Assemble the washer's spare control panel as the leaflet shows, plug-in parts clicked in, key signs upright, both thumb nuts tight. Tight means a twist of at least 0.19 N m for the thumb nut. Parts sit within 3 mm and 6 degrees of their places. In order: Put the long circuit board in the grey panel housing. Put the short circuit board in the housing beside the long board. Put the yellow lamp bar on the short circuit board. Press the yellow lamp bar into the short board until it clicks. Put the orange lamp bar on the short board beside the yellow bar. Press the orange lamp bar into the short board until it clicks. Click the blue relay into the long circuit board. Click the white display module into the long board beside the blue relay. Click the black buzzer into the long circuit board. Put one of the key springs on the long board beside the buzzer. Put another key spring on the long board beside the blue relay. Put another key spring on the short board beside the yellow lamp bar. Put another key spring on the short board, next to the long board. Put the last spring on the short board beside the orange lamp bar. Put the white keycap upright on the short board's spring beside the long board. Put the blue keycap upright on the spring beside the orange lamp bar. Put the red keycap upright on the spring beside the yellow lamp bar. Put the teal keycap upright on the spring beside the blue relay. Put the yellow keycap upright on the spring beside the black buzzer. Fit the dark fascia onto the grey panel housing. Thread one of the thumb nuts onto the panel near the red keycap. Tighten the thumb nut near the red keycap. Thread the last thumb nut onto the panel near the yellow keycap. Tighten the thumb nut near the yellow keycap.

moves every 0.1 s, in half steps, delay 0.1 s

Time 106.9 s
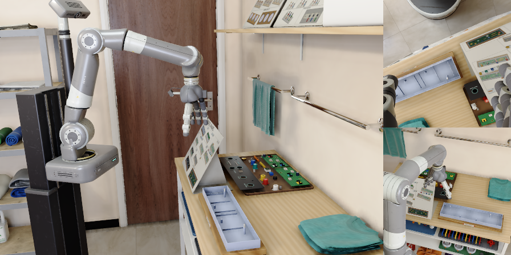C514 R499597632500600500531500595152t500408676i530590678m500590678r470590678e402507630

hold
Ri500503499r500503499
Ri500513494r500513494
Ri500520490r500520490
Ri500527483r500527483
Ri500521485r500521485
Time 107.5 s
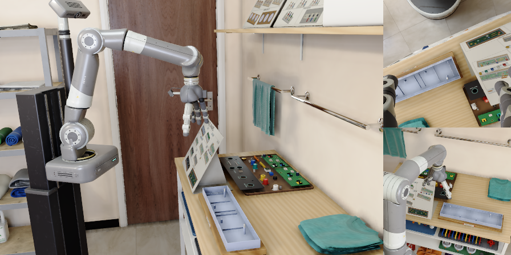C514 R499597632500600500531500595152t500408676i530606671m500590678r470606671e402507630

Ri500513489r500513489
Ri500507494r500507494
hold
hold
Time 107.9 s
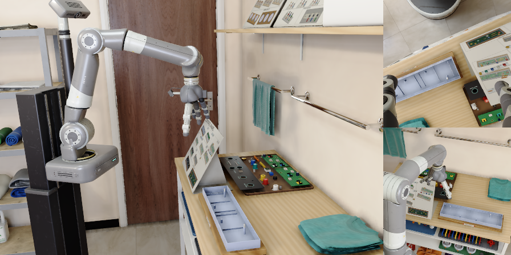C514 R499597632500600500531500595152t500407676i530624657m500590678r470624657e402507630

R500494500
R500480500e500482500
R500464500e500464500
R500454500e500456500
R500454500e500458500
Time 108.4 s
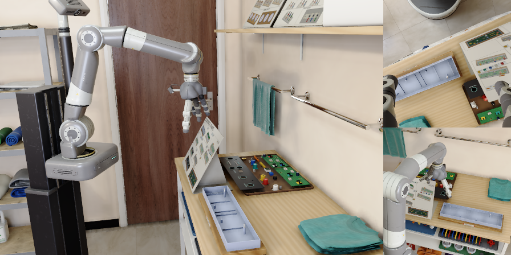C514 R499593632500600500531500595152t500407676i530625657m500590678r470625657e402503630

R500458500e500460500
R500470500e502462500
Re502478500
hold
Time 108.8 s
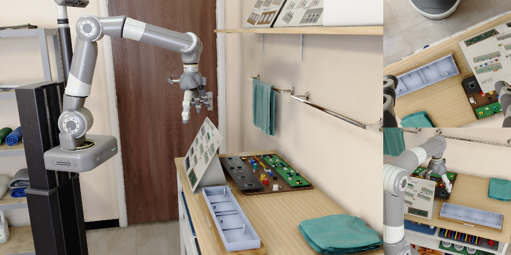C514 R499584632500600500531500595152t500407676i530625657m500590678r470625657e402494630

R500500500
hold
hold
hold
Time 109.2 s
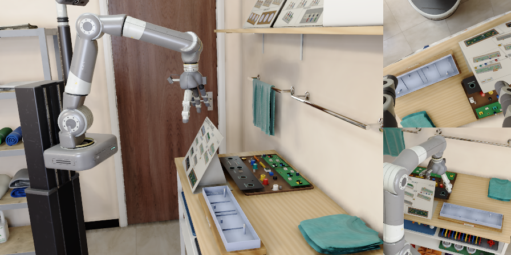C514 R499584632500600500531500595152t500407676i530625657m500590678r470625657e402493630

B500500505
B500500513
B500500522
B500500530
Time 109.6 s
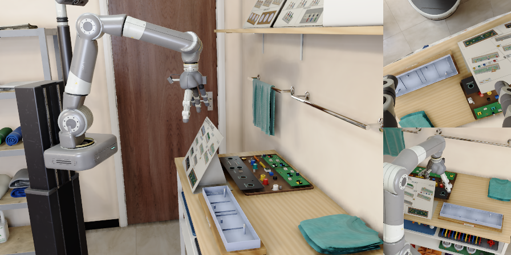C514 R499584634500600500529500596152t500407676i530625657m500590678r470625657e403493631

R498500502 B500500538
B500500546
B500500553
B500500559
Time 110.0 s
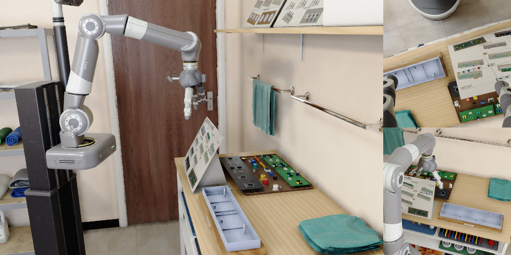C514 R498584647500600500520500598152t500407676i530625657m500590678r470625657e403493636

B500500565
R500500502 B500500570
B500500573
B500500576
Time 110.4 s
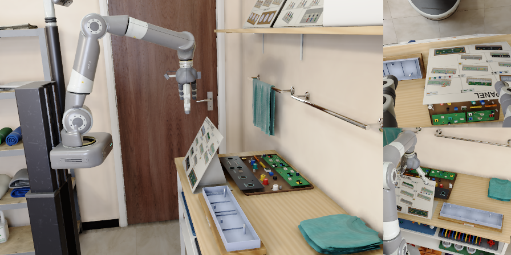C514 R492584677500600500498500600152t500407676i530625657m500590678r470625657e402493644

B500500579
B500500580
B500500580
B500500578
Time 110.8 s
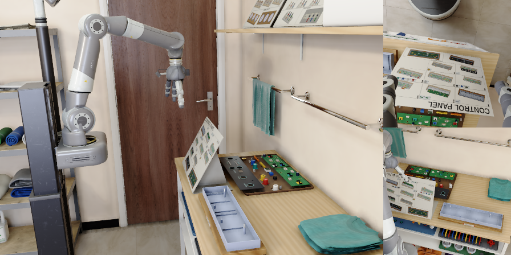C514 R478584707500600500474500597152t500407676i530625657m500590678r470625657e399493653

B500500576
B500500574
B500500570
B500500565
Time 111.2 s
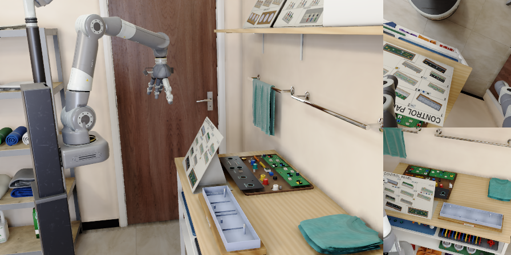C514 R458584732500600500452500588152t500407676i530625657m500590678r470625657e394493661

B500500559
B500500553
R501498499 B500500546
B500500539
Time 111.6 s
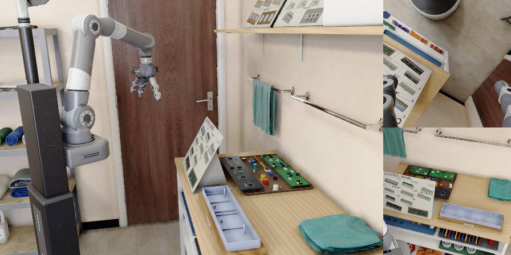C514 R438584749500600500437500577152t500407676i530625657m500590678r470625657e388493666

R501500499 B500500531
R501500499 B500500522
R502500499 B500500513
R503500497 B501500505
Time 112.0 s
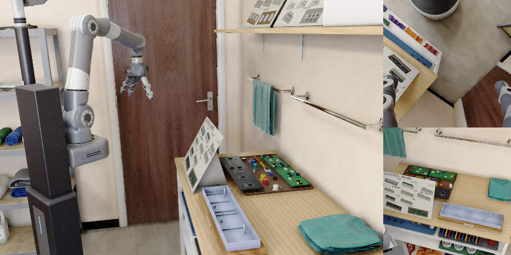C514 R427584755500600500429500571152t500407676i530625657m500590678r470625657e385493669

B510500500
B524500499
B538500499
R505504506 B548500499
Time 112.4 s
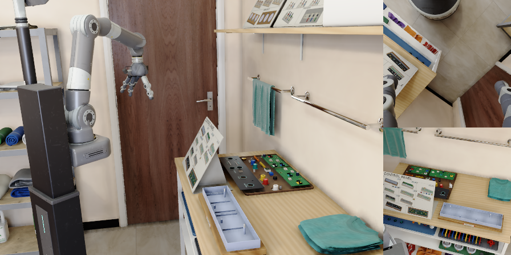C514 R429583759500600500429500570152t500407676i530625657m500590678r470625657e388493672

B554500499
B555500499
B550500499
B541500499
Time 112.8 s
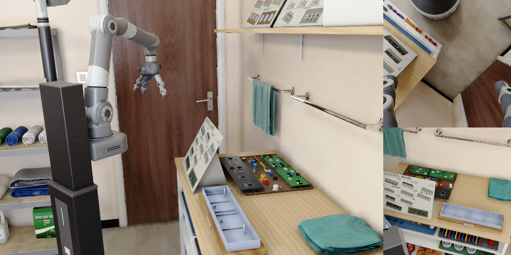C514 R446584776500600500429500570152t500407676i530625657m500590678r470625657e404493689

B528500500
B514500500
B504500494
B504500481
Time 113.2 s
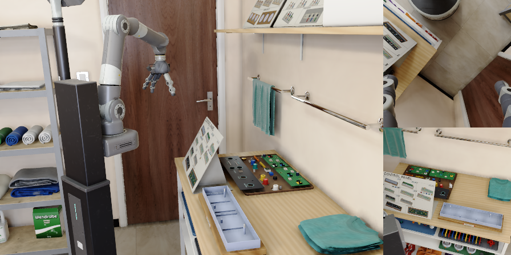C514 R456584785500600500429500570152t500407676i530625657m500590678r470625657e414493698

R502500499 B507500465
B510499452
R504500499 B513499441
R501498496 B515499435
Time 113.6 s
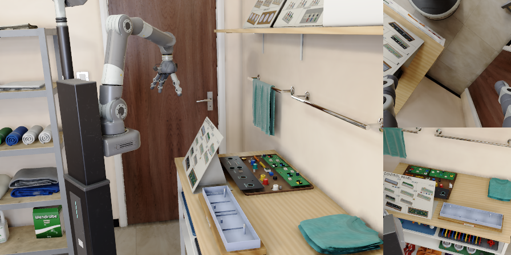C514 R466584781500600500434500575152t500407676i530625657m500590678r470625657e419493698

B515499432
B515499432
B514499436
B513499444
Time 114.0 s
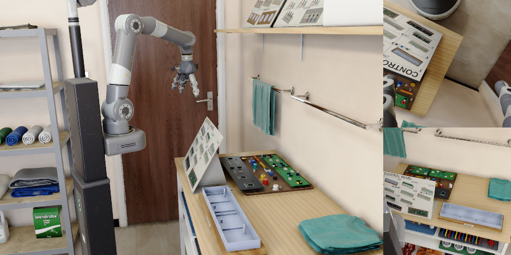C514 R494584767500600500451500587152t500407676i530625657m500590678r470625657e430493695

B510499456
B507500469
R496498503 B504500484
R497498503
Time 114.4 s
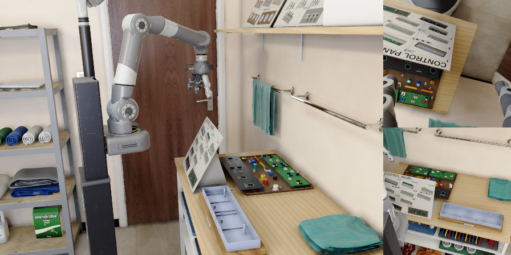C514 R514584752500600500466500594152t500407676i530625657m500590678r470625657e438493692

hold
hold
hold
R503502499t500501500m500499500
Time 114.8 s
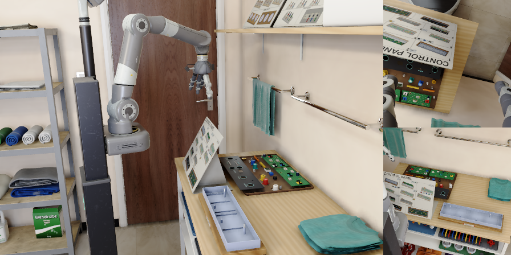C514 R514584752500600500467500594152t500407676i530625657m500590678r470625657e438493692

R510506492t500509500m500491500
R524514480500502500500t500512500m500488500
R545528463500504500500t500511499m500489499
R563540449500506500500t500509499m500490499
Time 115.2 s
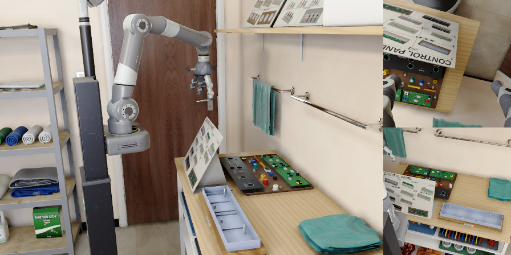C514 R517585750500600500468500595143t500415677i530625657m500581679r470625657e440493693

R577548438500508500500t500507500m500489500
R583550434500508500500t500506500m500488500
R585552433501508498500t500507500m500488500
R583554433501506498500t500507500m500488500
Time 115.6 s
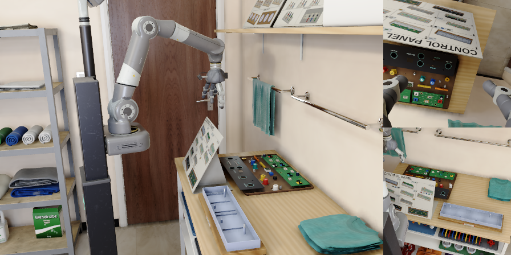C514 R533595737499600500473500596119t500425676i530625657m500568678r470625657e449497694

R584552431501506498500t500508499m500488500
R584552431501508498500t500508499m500488500
R583552433501508498500t500509500m500488497
R580552435499508497500t500509500m500488491
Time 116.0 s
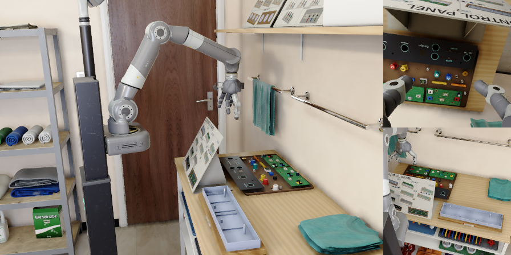C514 R552607722499600500478500598096t500434676i530625657m500553678r470625657e464503695

R573546441499506497500t500510500m500487485
R564540450501506498500t500510500m500488486
R551532460t500510500m500496493
R540524470499502497500t500511494m500497497
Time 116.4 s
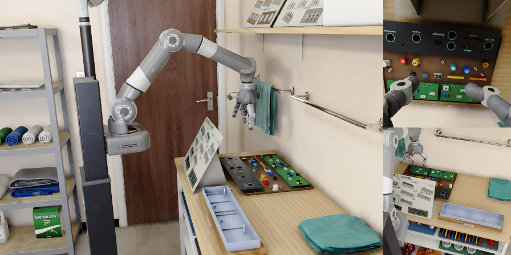C514 R568618709499600500483500599068t500444676i530625657m500535664r470625657e478512693

R527516479499502497500t500512489
R517510488t500512485
R510504492t500511488m500499499
R507502494t500507499i500497503m500492497r500497503
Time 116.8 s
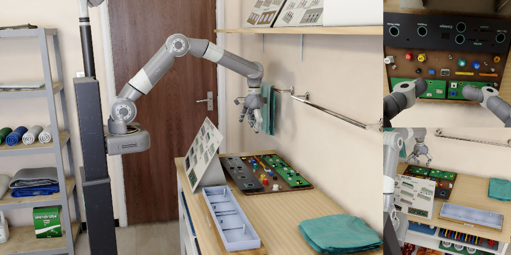C514 R575622704499600500485500599050t500459666i530625657m500533661r470625657e484517691

R503502497500502500500t500496504i500500501m500500499r500500501
Rt500498499
Rt500501495
Rt500503497m500498500
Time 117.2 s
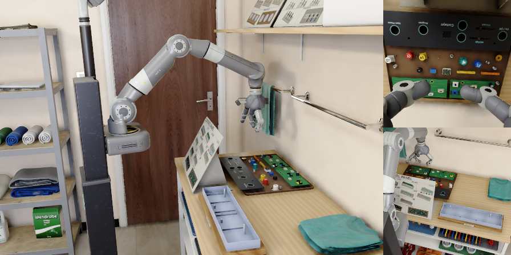C514 R576623703500600500486500599043t500463664i530624657m500529659r470624657e485518691

R500500500t500506499i500498502m500488496r500498502
Rt500499499i500501499m500499500r500501499
Rt500500499m500504502
Rt500499499
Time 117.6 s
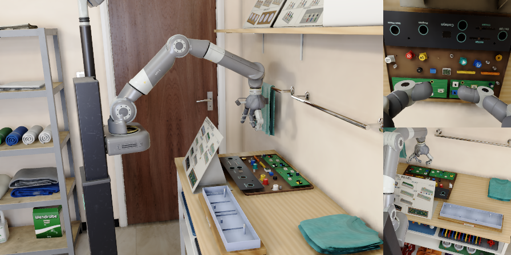C514 R576623703500600500486500599035t500467659i530623659m500525657r470623659e485518691

R501502498t500501499i500502498m500503501r500502498
R509512495501500498500
R520526489502500496500
R537548482502500495500i500503497r500503497
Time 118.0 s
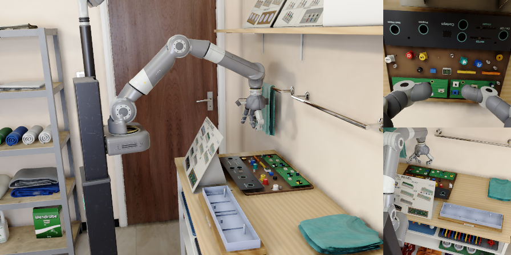C514 R577624702500600500486500599042t500466658i530623659m500531660r470623659e485518691

R553566476503500493500
R564580470504500491500
R569588465505498489500
R572592462505498489500
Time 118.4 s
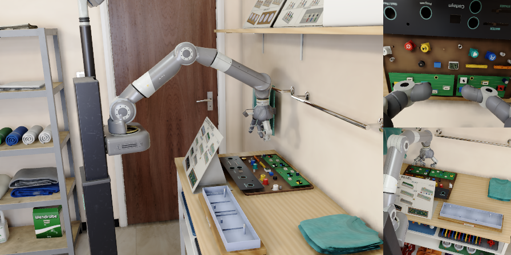C514 R588637697504600502486498599041t500467658i530622659m500531660r470622659e495528688

R571590464505500489500
R567584469503500488500
R561574468503500488500
R552558473
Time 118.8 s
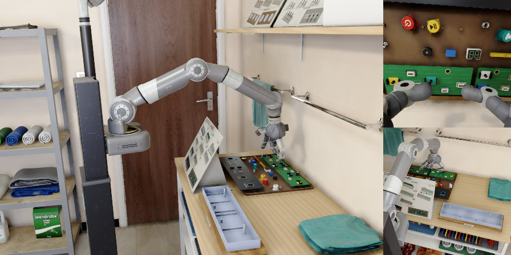C514 R603657690511599505485497599041t500467658i530622659m500531660r470622659e506547683

R546542477502500495500
R536528483
R525518487500500496500
R516510494
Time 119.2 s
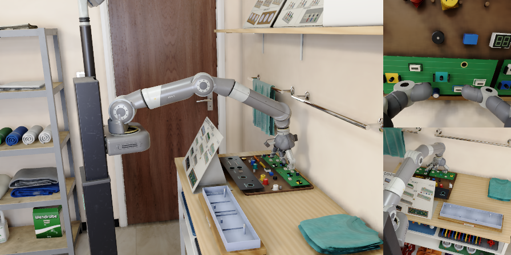C514 R613668685514599507485495599041t500467658i530622659m500531660r470622659e512563679

R508504497
R503502497
R503500499
R502500501
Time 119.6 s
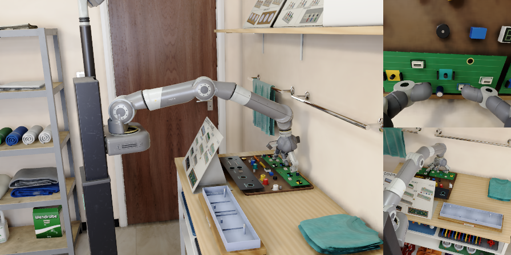C514 R616669683515599507485496599041t500467658i530622659m500531660r470622659e513566679

R502500501
hold
hold
R500514500
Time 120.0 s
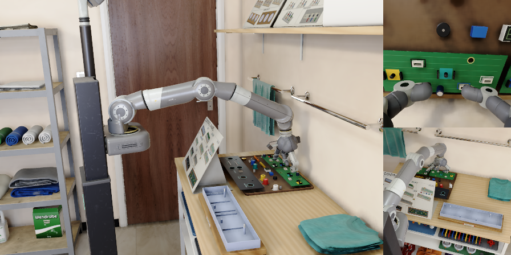C514 R616669684515599507485496599041t500467658i530622659m500531660r470622659e513567679

R501528503
R501534503
R502530501
R502520501500500500500
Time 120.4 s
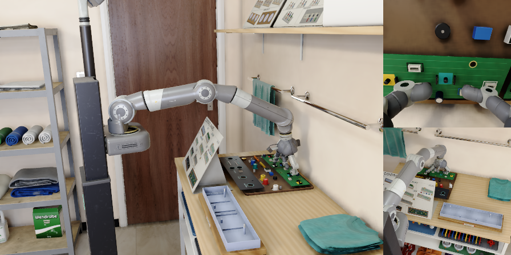C514 R616674684515599507485496599041t500467658i530622659m500531660r470622659e514570679

R500514500
hold
Ri500502498
Ri500503497
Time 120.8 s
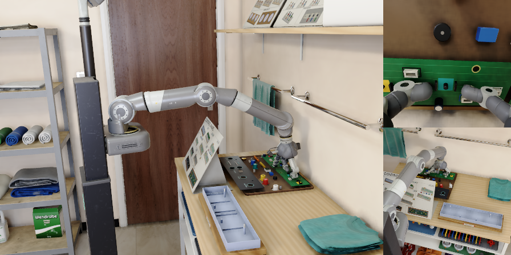C514 R616677684515599507485496599041t500467658i530623659m500531660r470622659e514573679

hold
Rt500505500m500496500r500502498
Rt500506500i500502498m500495500
Rm500495500
Rt500503500m500495500r500503497
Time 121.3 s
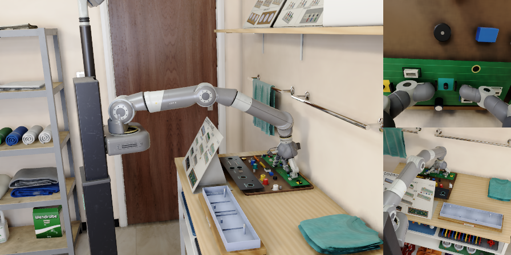C514 R616677684515599507485495599033t500471658i530622659m500527660r470621660e514573679

Rt500502500m500495500
Rt500503500m500495500
Rt500503500m500495500
Rt500499500m500495500
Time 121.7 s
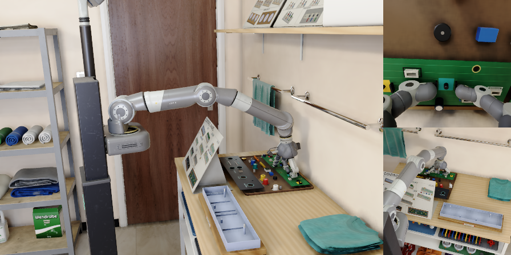C514 R616677684515599507485495599026t500473658i530622659m500522661r470621661e514573679

Rt500501499m500497498
Rt500505497i500499501m500492495r500500499
Rt500509496i500495504m500487493r500496503
Rt500509496i500492507m500486493r500494505
Rt500510496i500491507m500485493r500495504
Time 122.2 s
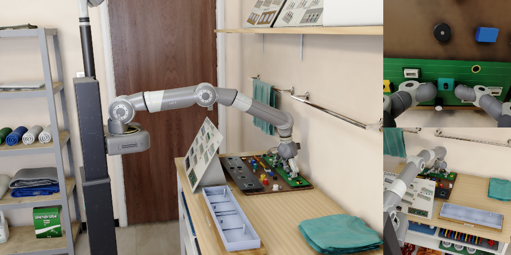C514 R616677684515599507485496599025t500473658i530620661m500521660r470615665e514573679

Ri500492506r500496503
Ri500492506m500484492r500496502
Ri500492505r500497502
hold
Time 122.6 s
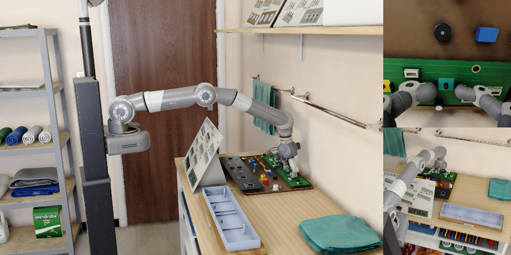C514 R616677684515599507485495599025t500473658i530612667m500521661r470609670e514573679

Ri500496503r500495503
Ri500492505r500496502
Ri500508494r500504497
Ri500503498r500509494
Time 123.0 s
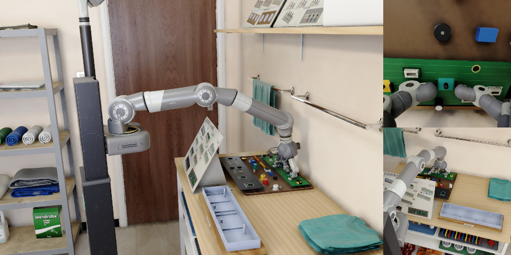C514 R616677684515599507485495599025t500473658i530611668m500521661r470605672e514573679

Rr500509494
Ri500503497r500508494
Ri500504497r500507494
Rr500507494
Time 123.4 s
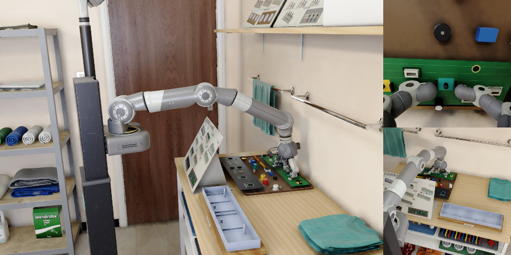C514 R616677684515599507485496599025t500473658i530613667m500521661r470616664e514573679

Ri500503497r500508493
hold
hold
hold
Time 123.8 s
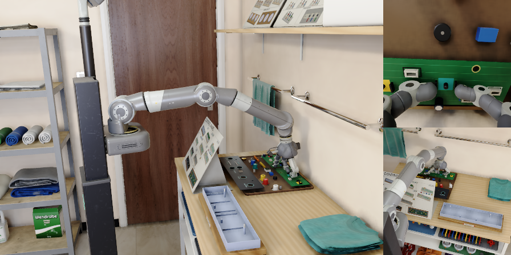C514 R616677684515599507485496599025t500473658i530616664m500521661r470624657e514573679

R500492500
R500478500
R500460500
R496450494
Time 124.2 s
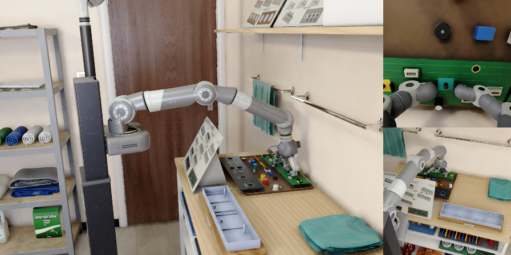C514 R616674684515599507485496599025t500473658i530616664m500521661r470625657e514571679

R477452468e488438492
R458462439
R442474414
R433486401
